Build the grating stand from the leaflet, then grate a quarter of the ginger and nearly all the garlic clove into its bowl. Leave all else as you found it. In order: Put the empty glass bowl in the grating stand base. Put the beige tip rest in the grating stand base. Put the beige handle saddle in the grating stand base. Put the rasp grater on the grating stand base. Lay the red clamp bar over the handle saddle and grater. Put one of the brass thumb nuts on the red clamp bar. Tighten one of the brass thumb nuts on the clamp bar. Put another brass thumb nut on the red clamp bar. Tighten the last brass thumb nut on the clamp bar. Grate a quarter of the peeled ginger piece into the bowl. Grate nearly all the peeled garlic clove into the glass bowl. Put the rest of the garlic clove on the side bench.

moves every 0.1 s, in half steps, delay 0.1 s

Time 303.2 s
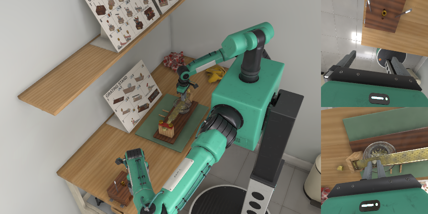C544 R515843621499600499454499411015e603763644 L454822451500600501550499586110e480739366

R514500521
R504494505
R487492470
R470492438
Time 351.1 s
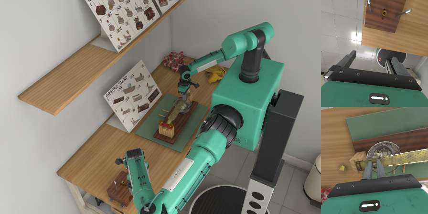C544 R517844624499600500454500411014e606762644 L454822451500600501550499586110e480739366

hold
hold
hold
hold
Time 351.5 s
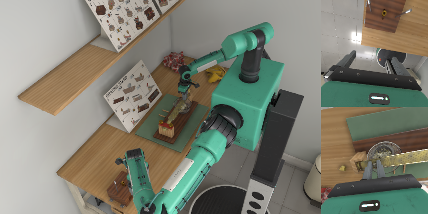C544 R517844624499600500454500411014e606762644 L454822451500600501550499586110e480739366

hold
hold
hold
hold
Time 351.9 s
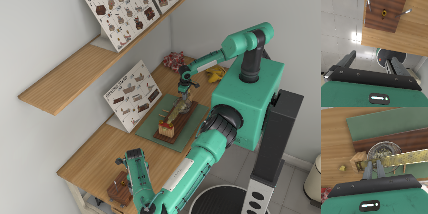C544 R517844624499600500454500411014e606762644 L454822451500600501550499586110e480739366

hold
hold
hold
hold
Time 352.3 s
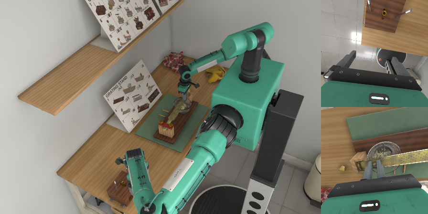C544 R517844624499600500454500411014e606762644 L454822451500600501550499586110e480739366

R504504505
R504502505499500497507
hold
hold
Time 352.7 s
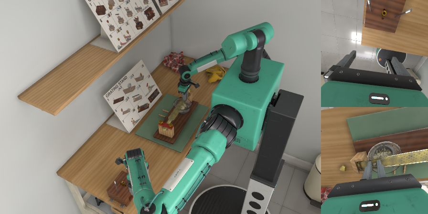C544 R517844624499600500454500411016e606762644 L454822451500600501550499586110e480739366

R498500504
R495500504
hold
hold
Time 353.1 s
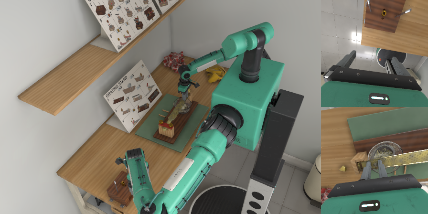C544 R517844625500600500454500411021e605762644 L454822451500600501550499586110e480738366

hold
R499500502501502503491
hold
R502500501502500501500
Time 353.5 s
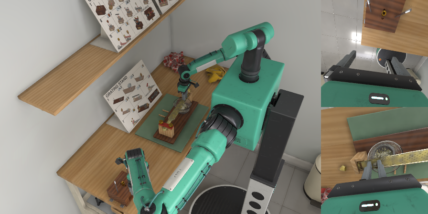C544 R517844625500600500454500411016e605762644 L454822451500600501550499586110e480739366

hold
hold
hold
R502498501
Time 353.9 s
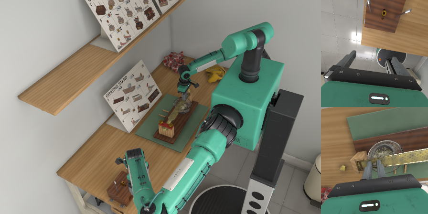C544 R517844625500600500454500411016e605762644 L454822451500600501550499586110e480739366

hold
hold
R500496500
hold
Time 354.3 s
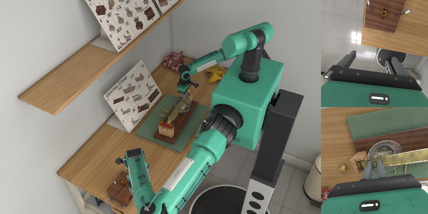C544 R517844625500600500454500411016e605762644 L454822451500600501550499586110e480738366

hold
hold
R503498499500500500510
R503500499500500500507
hold
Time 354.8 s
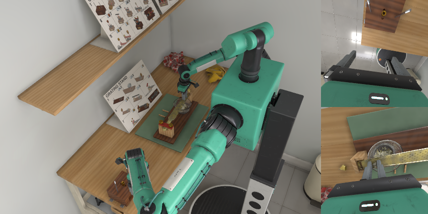C544 R517844625500600500454500411017e605762644 L454822451500600501550499586110e480738366

hold
hold
R500496500
hold
hold
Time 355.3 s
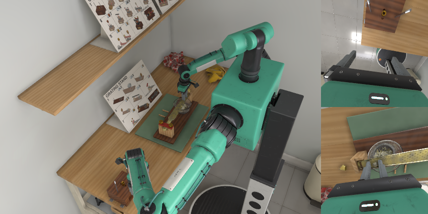C544 R517844625500600500454500411023e605762644 L454822451500600501550499586110e480738366

R502500501500500500489
hold
R503498499
hold
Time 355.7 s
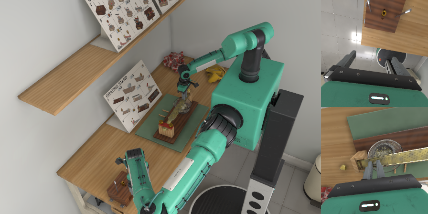C544 R516844625500600500454500411013e605762644 L454822451500600501550499586110e480738366

hold
hold
R503500499500500500507
hold
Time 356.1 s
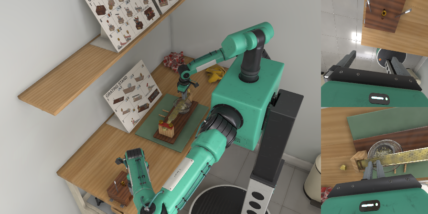C544 R517844625500600500454500411013e605762644 L454822451500600501550499586110e480738366

hold
R500500500
R499500502
R496500503
R496498503
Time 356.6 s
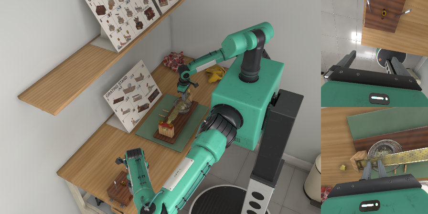C544 R516844625500600500454500411020e605762644 L454822451500600501550499586110e480738366

hold
hold
R503498499500500500492
hold
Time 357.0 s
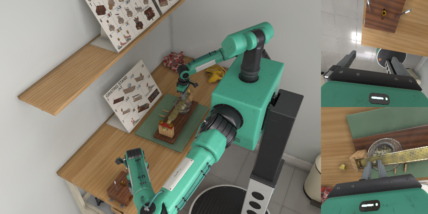C544 R516844626500600500454500411020e604762644 L454822451500600501550499586110e480738366

hold
R502502501
R500504496
R489502469
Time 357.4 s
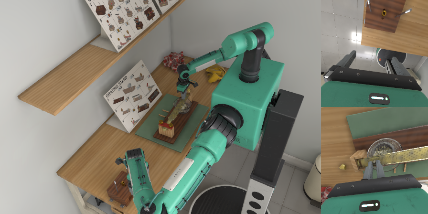C544 R516844626500600500454500411012e604762644 L454822451500600501550499586110e480738366

R479502439
R471502419
R472502421
R484504450499500502500
